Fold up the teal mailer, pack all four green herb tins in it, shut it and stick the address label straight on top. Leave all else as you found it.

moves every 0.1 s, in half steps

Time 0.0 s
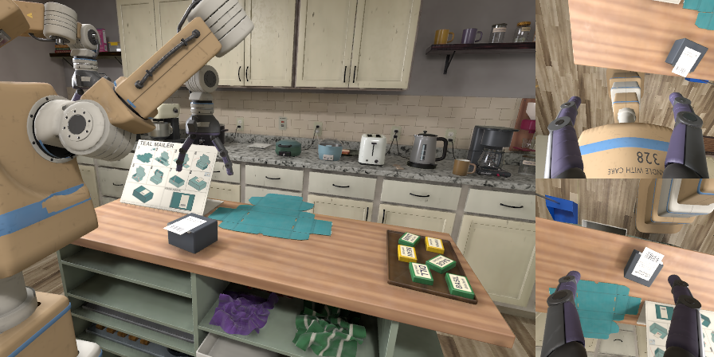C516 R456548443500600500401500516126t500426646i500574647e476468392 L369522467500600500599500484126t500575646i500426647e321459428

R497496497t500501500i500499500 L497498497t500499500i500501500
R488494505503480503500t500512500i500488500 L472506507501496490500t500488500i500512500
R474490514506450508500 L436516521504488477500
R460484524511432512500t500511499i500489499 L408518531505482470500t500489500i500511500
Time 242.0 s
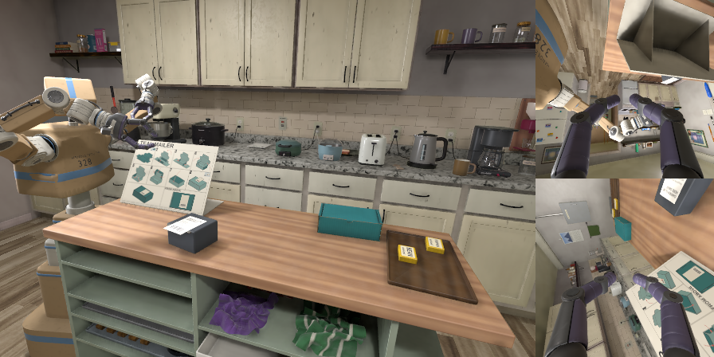C516 R401539497592538508461591517024t500479646i500520647e293533465 L346531600500567426600500500013t500515646i500486646e325515694

R534562428490522499500
R535564430490522499500
R538564430487522499500
R535562430487522499500
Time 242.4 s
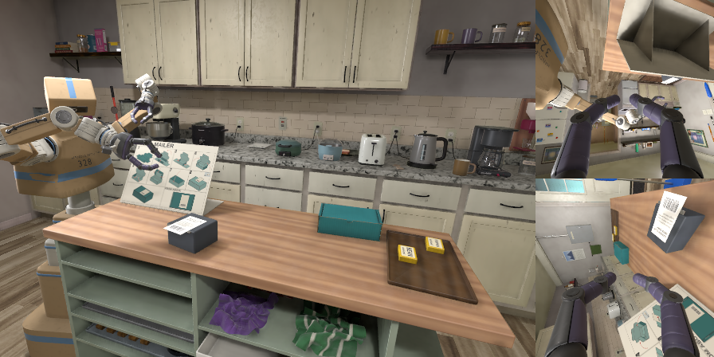C516 R410556478592538488464592515024t500479646i500520647e297540465 L346531600500567426600500500013t500515646i500486646e325515694

R535562430489522501500e525516508
R537560431490520502500
R537560431490520502500
R536556435489520501500
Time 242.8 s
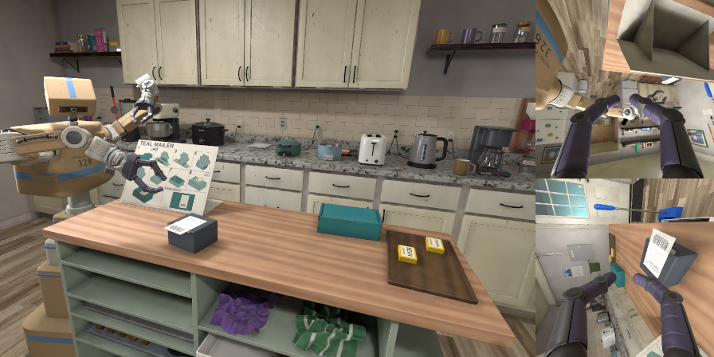C516 R418569464589538474464592514024t500479646i500520647e301543466 L346531600500567426600500500013t500515646i500486646e325515694

R520532462492512501500
R504508490
hold
hold
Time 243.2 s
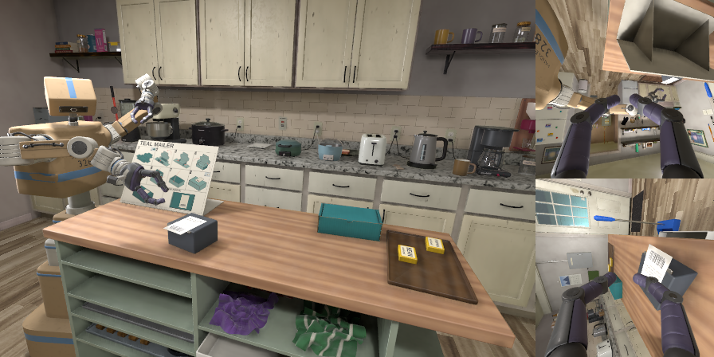C516 R420573458587538467465593513024t500479646i500520647e304545468 L346531600500567426600500500013t500515646i500486646e325515694

hold
hold
hold
R487526497495502485500
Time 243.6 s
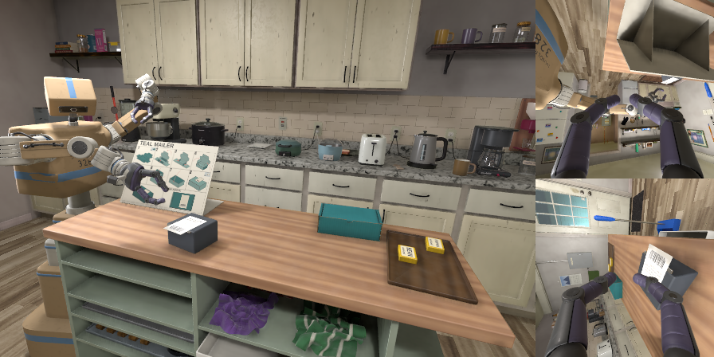C516 R421573458587537468465593513024t500479646i500520647e304545468 L346531600500567426600500500013t500515646i500486646e325515694

R474556493490502472500
R467570489489502467500
R467572489488502465500
R474570487488502468500
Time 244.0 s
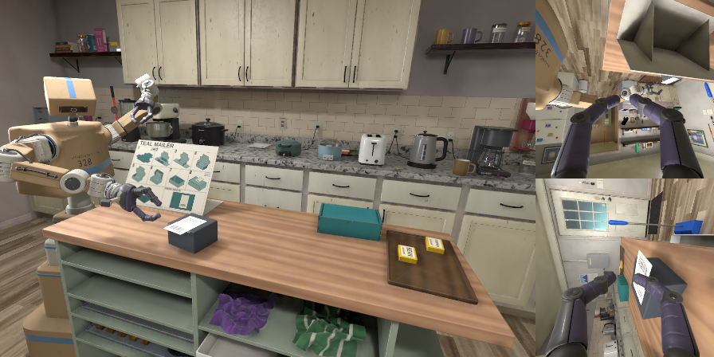C516 R415587456592515464486599506024t500479646i500520647e298557463 L346531600500567426600500500013t500515646i500486646e325515694

R484566488488500471500
R508548488492500479500
R529528491
R536512492
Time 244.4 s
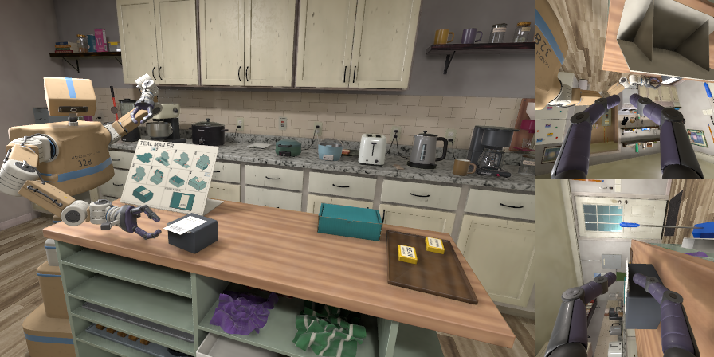C516 R417598453593500463500600501024t500479646i500520647e304567467 L346531600500567426600500500013t500515646i500486646e325515694

R535502491
R531496492
R532496494
R534496492
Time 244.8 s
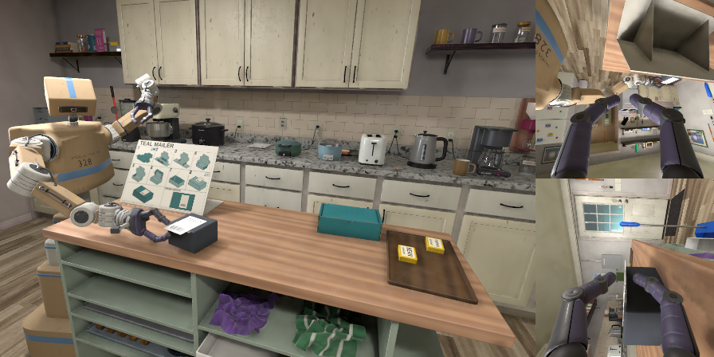C516 R425599450593500463500600500024t500479646i500520647e310569472 L346531600500567426600500500013t500515646i500486646e325515694

R531496492
R517496496
hold
hold
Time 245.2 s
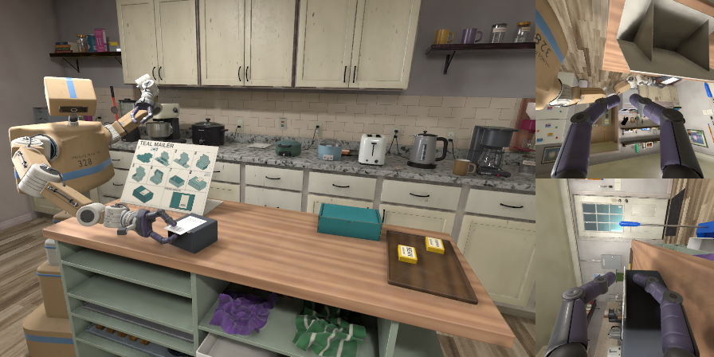C516 R430599449593500463500600501024t500479646i500520647e314571476 L346531600500567426600500500013t500515646i500486646e325515694

hold
R497494503
hold
hold
R497494503
hold
R497494503
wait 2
Rt500505500i500495500
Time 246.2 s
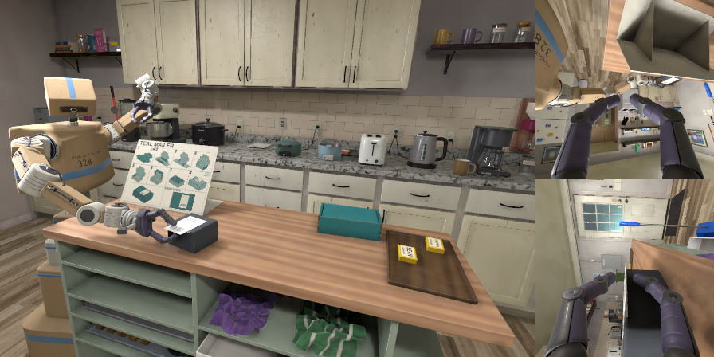C516 R430599449593500463500600501024t500479646i500520647e314571476 L346531600500567426600500500013t500515646i500486646e325515694

hold
Rt500505500i500495500
Rt500505500i500494500
Rt500505500i500495500
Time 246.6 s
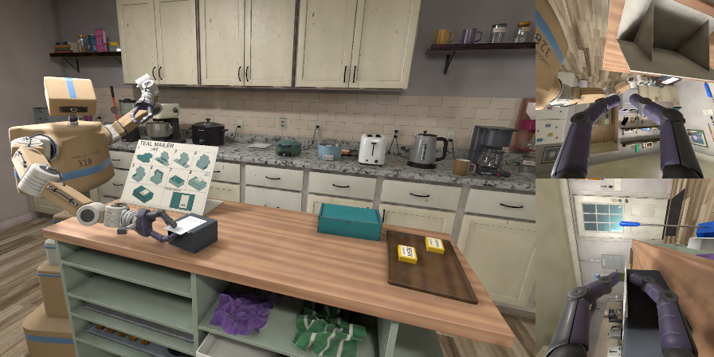C516 R430599449593500463500600501011t500486646i500513647e314571476 L346531600500567426600500500013t500515646i500486646e325515694

Rt500505500i500494500
Rt500505500i500494500
Rt500505500i500494500
Rt500505500i500495500
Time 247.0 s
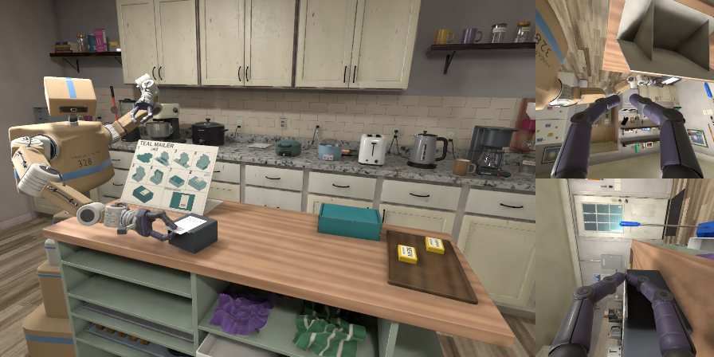C516 R430599449593500463500600501000t500492646i500507647e314571476 L346531600500567426600500500013t500515646i500486646e325515694

Rt500504498i500492496
Rt500513493i500478488
Rt500522486i500467477
Rt500524485i500465475
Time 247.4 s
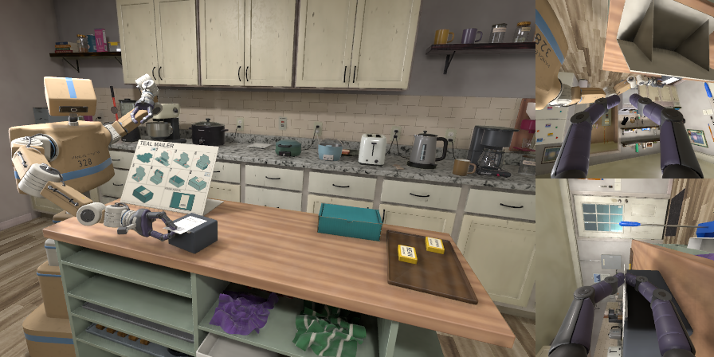C516 R430599449593500463500600501000t500494645i500505646e314571476 L346531600500567426600500500013t500515646i500486646e325515694

hold
hold
hold
R497484503
R499466507
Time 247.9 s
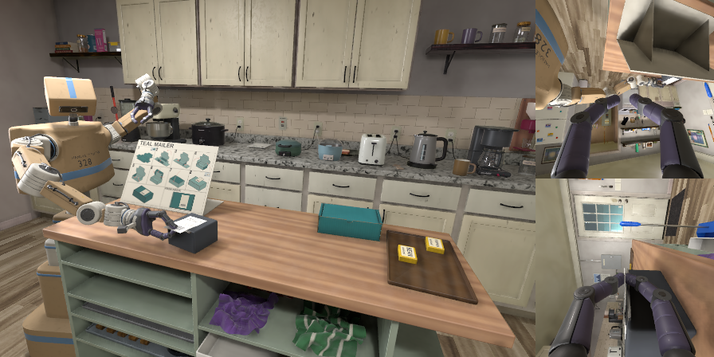C516 R430597449593500463500600501000t500494645i500505646e314570476 L346531600500567426600500500013t500515646i500486646e325515694

R501454508
R501452508
R501448511
R505442515
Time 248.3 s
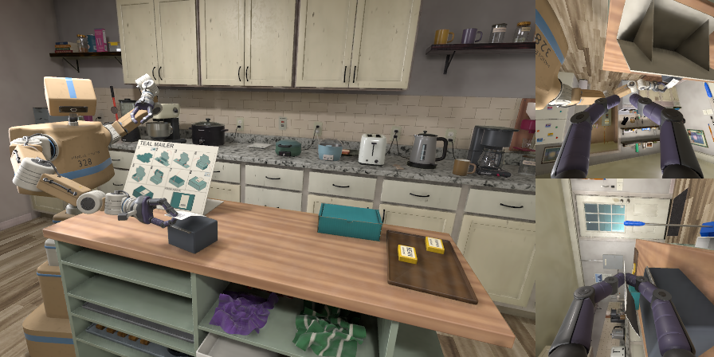C516 R431587451593500463500600501000t500494645i500505646e312565473 L346531600500567426600500500013t500515646i500486646e325515694

R511436523
R516430533
R504428546501494501500
R474432563502482504500
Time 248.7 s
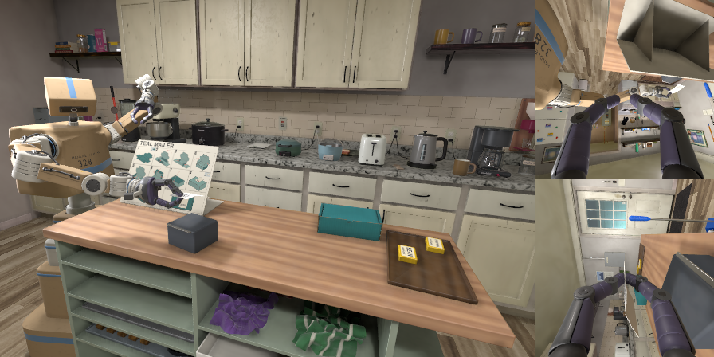C516 R433572459594501466499600501000t500494645i500505646e312558473 L346531600500567426600500500013t500515646i500486646e325515694

R450434568500474506500
R446436570500472506500
R446434573500470506500
R451438571500472506500e455472479
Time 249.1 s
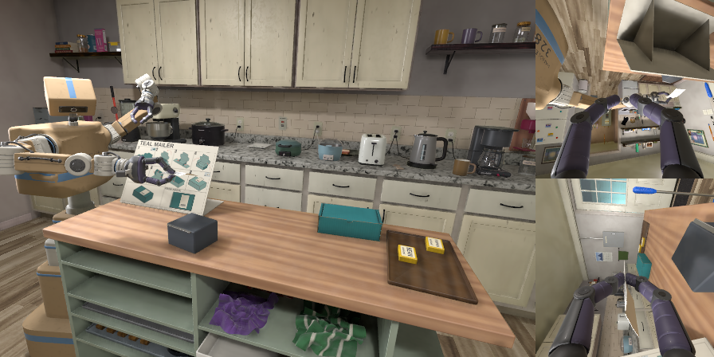C516 R422559475599505486495600501000t500494645i500505646e300551464 L346531600500567426600500499013t500515646i500486646e325515694

R449438573502472507500e456472483
R448436571502470507500e464476487
R448436571500470506500e467480489
R448438571499472507500e476478494
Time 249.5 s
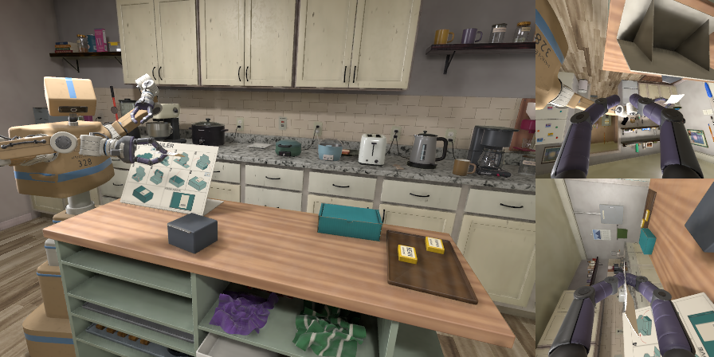C516 R411546491599509507491600499000t500494645i500505646e291546461 L346531600500567426600500499013t500515646i500486646e325515694

R449438570499472507500e483476498
R449436573499470507500
R451438571499472507500
R451438571499472507500
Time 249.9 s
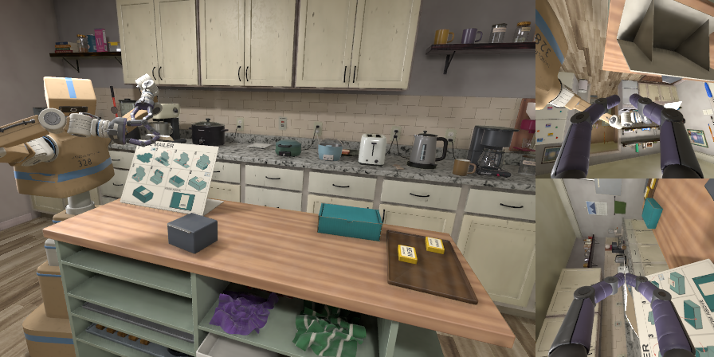C516 R400533506595514527486599496000t500494645i500505646e287540460 L346531600500567426600500500013t500515646i500486646e325515694

R451436571499472507500
R451436571498472506500
R449436573498472506500
R449436573498472506500
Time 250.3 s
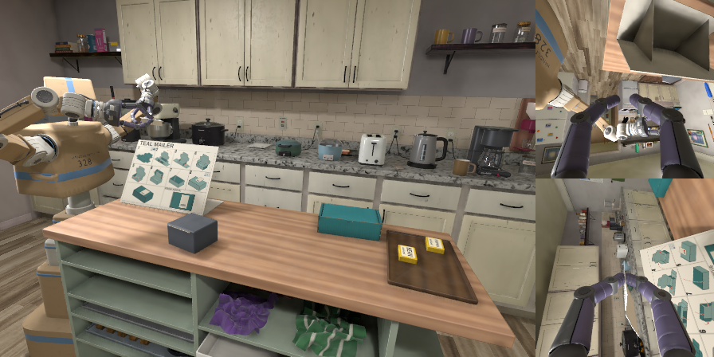C516 R389520522587519546483598491000t500494645i500505646e287534463 L346531600500567426600500500013t500515646i500486646e325515694

R461450556497478503500
R482476527499490501500
R495492506
hold
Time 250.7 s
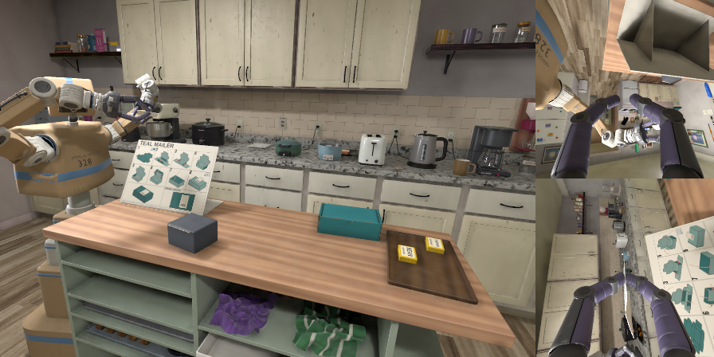C516 R385516527583520552483598489000t500494645i500505646e288530464 L346531600500567426600500500013t500515646i500486646e325515694

hold
hold
hold
hold
